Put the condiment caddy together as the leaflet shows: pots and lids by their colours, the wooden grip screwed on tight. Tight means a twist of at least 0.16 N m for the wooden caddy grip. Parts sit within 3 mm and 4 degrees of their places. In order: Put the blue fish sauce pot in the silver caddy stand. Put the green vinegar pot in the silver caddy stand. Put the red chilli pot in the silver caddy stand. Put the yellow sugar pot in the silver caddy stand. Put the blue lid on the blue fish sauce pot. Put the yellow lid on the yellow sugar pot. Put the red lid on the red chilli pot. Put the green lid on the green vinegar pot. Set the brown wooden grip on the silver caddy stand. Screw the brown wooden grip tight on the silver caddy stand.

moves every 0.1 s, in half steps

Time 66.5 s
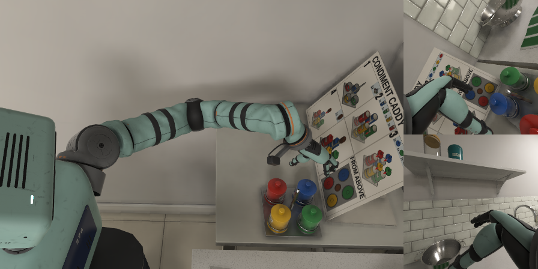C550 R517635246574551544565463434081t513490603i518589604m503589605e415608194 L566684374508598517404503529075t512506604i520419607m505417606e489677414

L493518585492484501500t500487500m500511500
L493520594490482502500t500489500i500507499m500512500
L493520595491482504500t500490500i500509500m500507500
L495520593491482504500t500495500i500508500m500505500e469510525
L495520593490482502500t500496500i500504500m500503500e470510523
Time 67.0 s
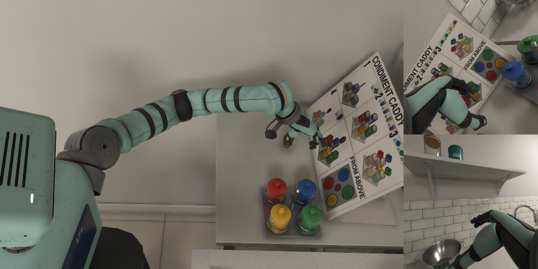C550 R517635246574551544565463434081t513490603i518589604m503589605e415608194 L565691399503600509401502513045t512489605i520432606m505431606e479679423

L493522589492482501500i500500499e472508520
L493528583493480503500t501493499i500502499m500505499
L494536565493482503500t500501500i500501500m500501500
L496536538494486500500t500501500
L496526517496492500500
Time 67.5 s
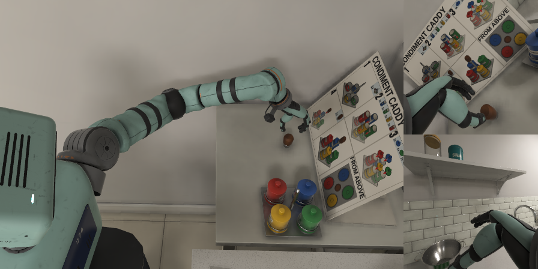C550 R517635246574551544565463434081t513490603i518589604m503589605e415608194 L564700418500600500400500497040t513487604i520434605m505435605e472681428

L497512503m500499500
hold
hold
hold
hold
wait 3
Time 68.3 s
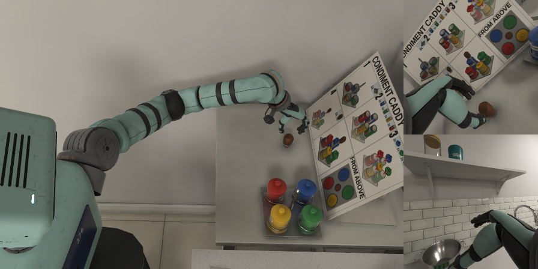C550 R517635246574551544565463434081t513490603i518589604m503589605e415608194 L564702418500600500400500496041t513488604i520434605m505434605e472682428

L497518499
L497540499
L497544499
L497538499t500497500i500503500m500503500
L497522499t500495500i500505500m500505500
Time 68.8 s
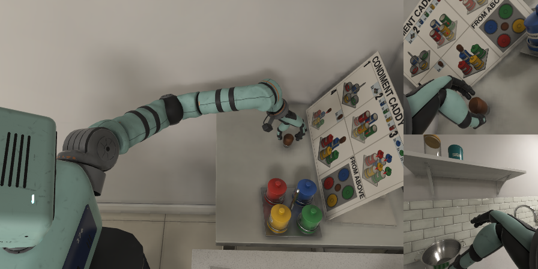C550 R517635246574551544565463434081t513490603i518589604m503589605e415608194 L564711418500600500400500495040t513487604i520434605m505434605e470687427

L497508499t500495500i500505500m500505500
Lt500495500i500505500m500505500
Lt500496500i500505500m500505500
Lt500496500i500505500m500505500
Lt500499500i500506500m500501500
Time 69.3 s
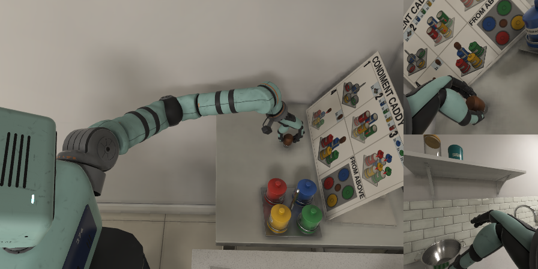C550 R517635246574551544565463434081t513490603i518589604m503589605e415608194 L564713418500600500400500496027t513482605i520442606m505442606e470687427

Lt500495499i500503499m500503499
Lt501483496i499507498m500508497
Lt503472491i498512496m499513495
Lt503471489i498514495m499514494
Lt503471489i498515495m499515494
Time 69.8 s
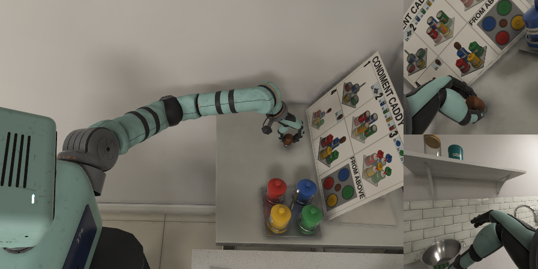C550 R517635246574551544565463434081t513490603i518589604m503589605e415608194 L564713418500600500400500496023t513479604i520443605m505443605e470687427

hold
Li498516495
L498490496500498500500
L496468484500490500500
L494444468500484500500
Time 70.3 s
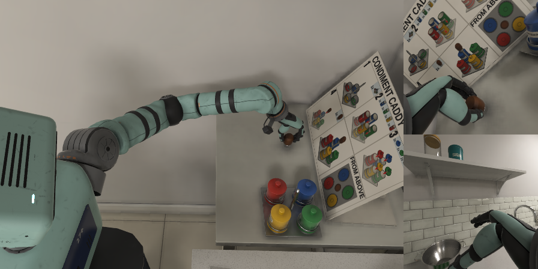C550 R517635246574551544565463434081t513490603i518589604m503589605e415608194 L564710417500600500400500492023t513479604i519443605m505443605e470686427

L492432443502480499500
L490434418500476500500
L488438406500476500500e544482476
L487440404500476500500e548480470
L489442403500476500500e554472463
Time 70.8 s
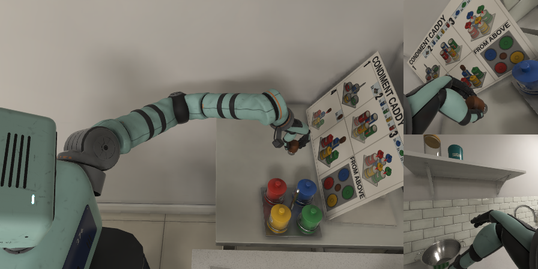C550 R517635246574551544565463434081t513490603i518589604m503589605e415608194 L561694396501600500404501471023t513479604i519443605m504443605e479680423

L489442405499478503500e558466457
L487442404499478503500
L487442404500476500500
L489446403499476498500e554426452
L488454408500476500500e545406456
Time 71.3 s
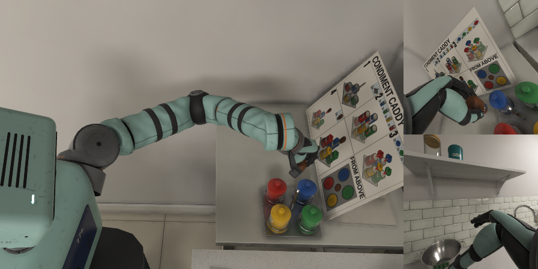C550 R517635246574551544565463434081t513490603i518589604m503589605e415608194 L558679369500600501413501450023t513479604i519443605m504443605e494666411

L490482433498476501500e528422467
L493508462497480499500e516456476
L495512483498490501500e509484485
L497504497498496501500
Lt502471489
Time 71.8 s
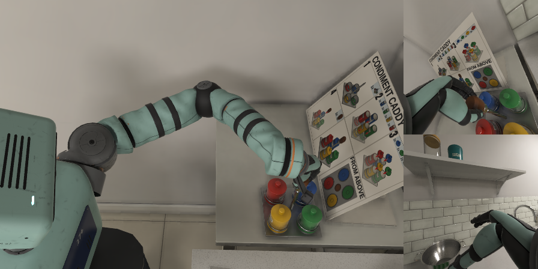C550 R517635246574551544565463434081t513490603i518589604m503589605e415608194 L557679359500600501421500438023t513479604i519443605m504443605e498654405

hold
hold
L498500501
L498506501
L498510501
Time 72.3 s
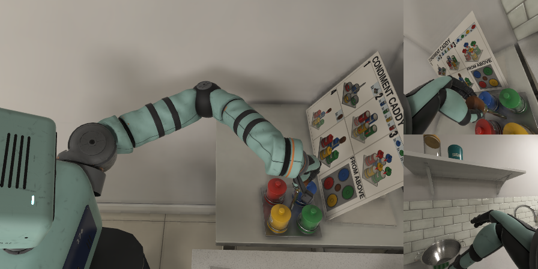C550 R517635246574551544565463434081t513490603i518589604m503589605e415608194 L557680359500600500421500438023t513479604i519443605m504443605e498655406

L498510501
L498510501
L498508501
L498504501
hold
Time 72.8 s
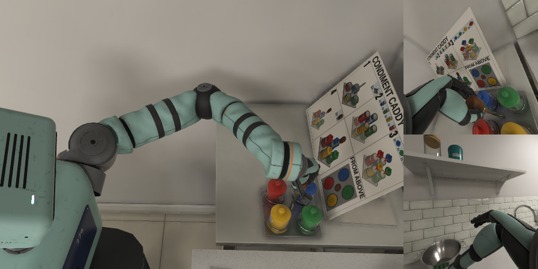C550 R517635246574551544565463434081t513490603i518589604m503589605e415608194 L557683359500600500421500438023t513479604i519443605m504443605e498657406

hold
hold
L498500501500518500500t501476491i499513496m501512495
L497500499500538500500t500480494i499511497m501510497
L497500499498568501500t500482495i499510497m500509497
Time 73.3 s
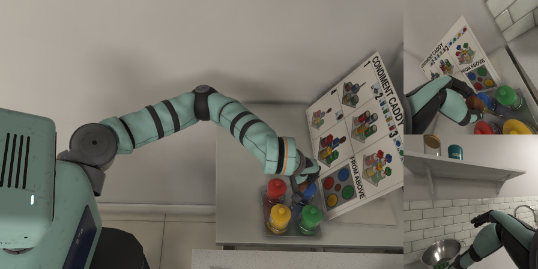C550 R517635246574551544565463434081t513490603i518589604m503589605e415608194 L557683359500600500410500456024t511479604i520443605m506442605e497660408

L497500499498596501500t501484496i499509498m500508498
L496500502500608500500t502485496i499508498e465568530
L496500502500610500500t502486496i499507498
L498500501499612498500t501487497m500508498
L498500501497610499500m499507498e500534489
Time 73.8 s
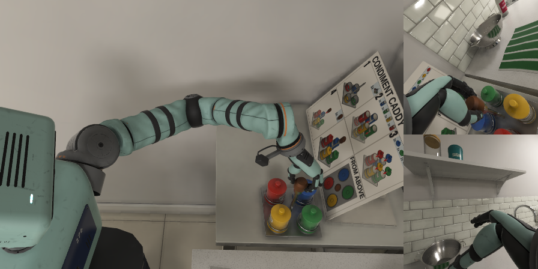C550 R517635246574551544565463434081t513490603i518589604m503589605e415608194 L557683359500600501415499553024t512480604i520443605m506443606e489674414

L498500501498610501500t501487497i499506499
L500500500500610500500
L500500500499610498500t501488497m500506498e538484450
L498500501498608501500
L499500498500588500500
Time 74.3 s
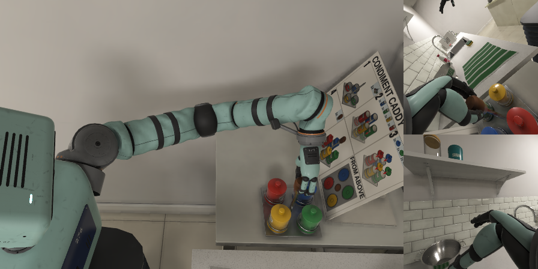C550 R517635246574551544565463434081t513490603i518589604m503589605e415608194 L557683359500600500499500600025t513480604i519443606m505443605e497672404

L499498498500558500500t500491498i500505499m500504499
L498498501500514500500t499497500i500502500m500501500
L498500501502470499500t499500500i500499500m500499500
L498500501502430499500t499501500i499498500m500498500e473538535
L498498501500404500500t500501500i499498500m500498500
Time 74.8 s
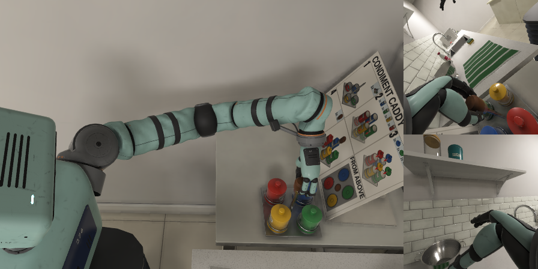C550 R517635246574551544565463434081t513490603i518589604m503589605e415608194 L557684359499600501479499598028t512483605i519441606m505442606e497673404

L496496502499392498500t501502500i500497500m500497500
L496496500499390498500t501504500i500496500m500496500e467512541
L497496499499392498500t500502500i500496500m500496500
L497496499500392500500i500497500e493482516
L497496499500392500500t500499500
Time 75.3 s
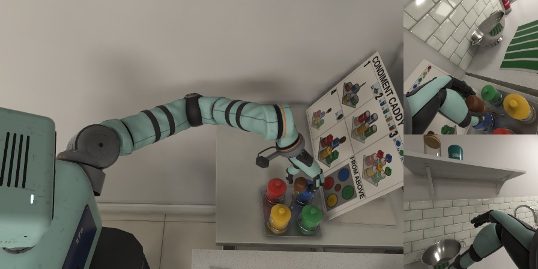C550 R517635246574551544565463434081t513490603i518589604m503589605e415608194 L556683359499600501405499531036t513485605i519437606m505437606e489674414

L499498498499390498500t500496500i501505500m500504500
L499496498499390498500i501502499m500502499
L497496499499396498500t500493499i500504499m500504499
L498494501499418498500t500496500i500503500m500503500
L498494501500448500500t500497500i500503500m500502500
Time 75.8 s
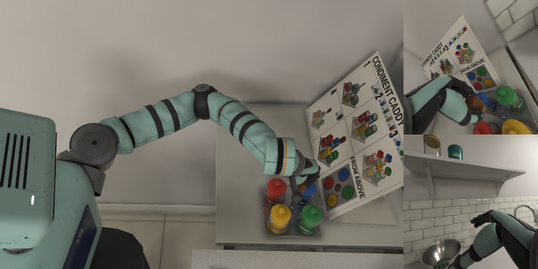C550 R517635246574551544565463434081t513490603i518589604m503589605e415608194 L557683359500600500416500446027t512481605i520441605m505441605e496659408

L498496501500490500500t501493498i500504499m500503499e508500488
L498496501500532500500t501490497i499505499m500505498
L496498502499570503500
L496498502498596501500t500493499i500503500m500504499
L496498502499608498500t499492499i500504499
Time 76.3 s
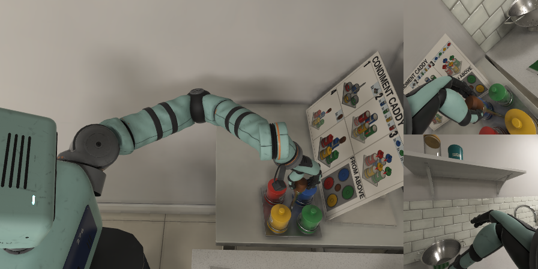C550 R517635246574551544565463434081t513490603i518589604m503589605e415608194 L557683359499600500400499496025t514480604i520443605m505441605e493667412

L499496503499610498500t499491498m500505499e474550517
L499496503500610500500t499490498i499505499
L500498500500610500500e502530484
L500498500498610501500
L500498500498610501500i499504499
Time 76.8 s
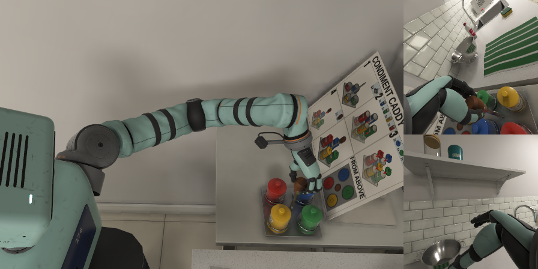C550 R517635246574551544565463434081t513490603i518589604m503589605e415608194 L556683359500600501446499584025t514480604i520443605m505442605e491676412

L500498500498610501500t498491498i500503499e542482449
L500496500498606501500t497492498m500503499
L501496497500584500500
L501496497499552498500t498494499i499502500m500502500
L497496499500510500500t499498500i499501500m500501500
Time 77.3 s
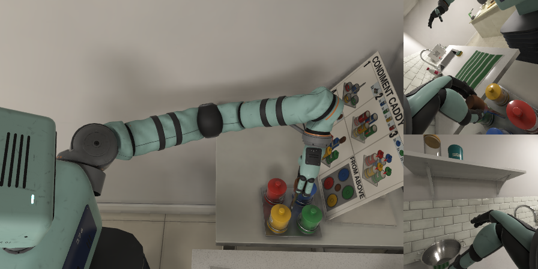C550 R517635246574551544565463434081t513490603i518589604m503589605e415608194 L557683360500600500515500599026t514480605i520442605m505442605e500669400

L497496499501468502500t501500500i499500500m500499500
L497496499500430500500t500501500i500499500m500498500e473536535
L498496501500404500500t501501500i500498500m500497500
L496496500500392500500t501501500i500497500m500497500
L496496500500392500500t501502500i500497500m500497500e467512541
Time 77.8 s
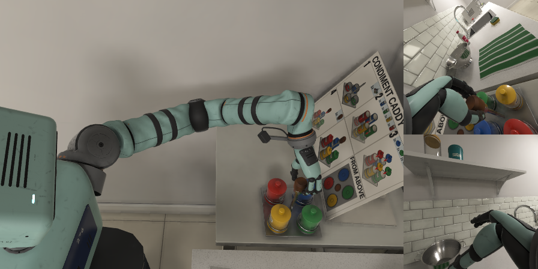C550 R517635246574551544565463434081t513490603i518589604m503589605e415608194 L557683359499600501441499581031t515483605i520440605m505439605e492675411

L497498499499392498500
L499498498499392498500t499501500i500498500e492480516
L499496498500392500500m500499500
L497496499500390500500t498496500i500503500m500503500
L497498499500390500500i500502500m500501500
